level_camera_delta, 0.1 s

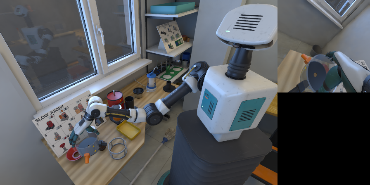R -332 663 512, -1 100 0, -84 0 -55, 96, tips 16 -24 117, 22 116 119, 4 116 120, -12 112 118, -28 106 101. Base. Camera 884, -3 57 82, 100 5 0

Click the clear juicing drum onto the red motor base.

R503466550500499499500t497512504i499485505m500494501r501494502l500502499 B500500500
